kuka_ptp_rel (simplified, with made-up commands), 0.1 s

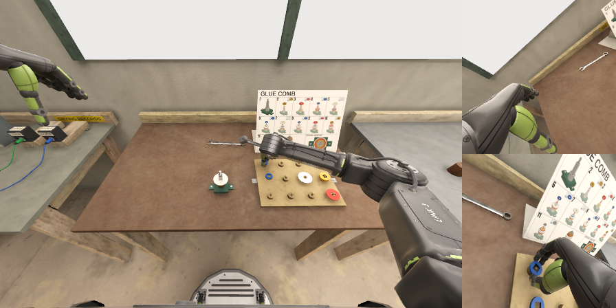R joints 71 32 -86 92 36 -81 88, 573 -154 30, 1 1 -100, 92 -39 1, 27, tips 15 26 124, 23 68 125, 6 68 125, -10 40 63, -21 39 57. L joints 106 75 -63 103 86 -97 27, 434 392 381, 0 0 -100, -100 0 0, 96, tips 15 12 123, 21 -106 124, 4 -106 125, -13 -107 122, -28 -104 102. Torso joints 454. Base. Head 0 46. Camera 104 2 562, 69 0 -72, 0 -100 0

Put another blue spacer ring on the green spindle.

R: PTP_REL {A1 0.98, A2 0.12, A3 0.65, A4 1.53, A5 0.88, A6 -1.26, A7 -0.75}
R: GRIP(12.0)
R: SET_little({little_x -0.5, little_y 1.0, little_z -1.6})
